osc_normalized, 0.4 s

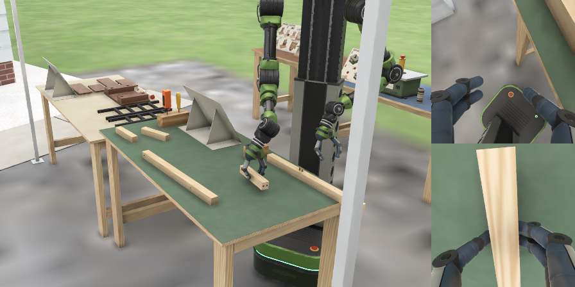R 582 -68 853, 0 0 -100, -81 58 0, 29, tips 0 -22 144, 12 24 146, -12 24 146. L 240 187 873, 23 35 -91, 56 -81 -18, 59, tips 0 38 145, 12 -38 147, -12 -38 146. Base. Camera 2385 701 1815, -81 -44 -38, -47 88 0

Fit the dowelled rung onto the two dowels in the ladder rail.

[-0.002, 0.000, 0.050, 0.000, 0.000, 0.000, 0.77, 0.000, 0.000, 0.000, 0.000, 0.000, 0.000, 0.000, 0.000, 0.000, 0.000, 0.000, 0.000, 0.000, 0.000, 0.000, 0.05, 0.000, 0.000, 0.000, 0.000, 0.000, 0.000, 0.000, 0.000, 0.000, 0.000, 0.000, 0.000]
